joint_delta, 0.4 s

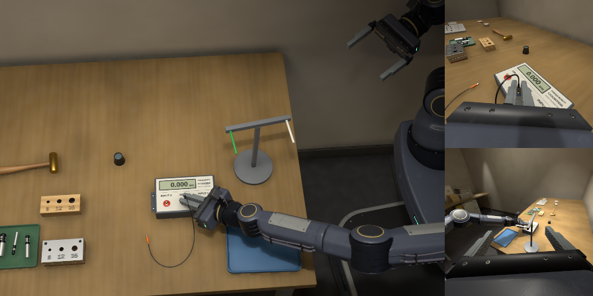R joints 30 -45 -20 139 56 61 74, 280 -270 1191, 89 40 -22, 41 -91 1, 110. L joints -5 90 28 41 26 4 94, 775 -134 867, 68 -60 -42, -68 -73 -7, 8. Torso joints 528. Camera 830 564 2423, -10 -47 -88, -98 20 1

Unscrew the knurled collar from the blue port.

R500499500500499501501500 L421519503528650165580492
